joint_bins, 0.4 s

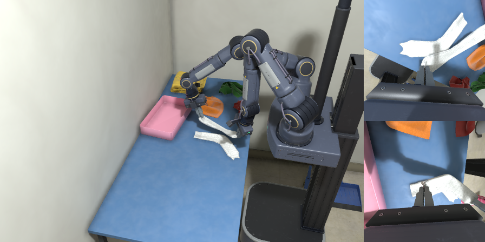R joints -24 77 -25 56 11 74 100, 535 -45 112, -34 0 -94, -94 -1 34, 2. L joints -35 51 -24 140 -33 -21 85, 310 70 112, 19 -28 -94, 53 -78 34, 2. Torso joints 593. Base. Camera 206 1350 1159, 24 -76 -60, -96 -28 -3

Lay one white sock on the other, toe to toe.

125 132 128 135 129 105 130 0 130 144 128 116 130 138 128 1 128 128 128 128
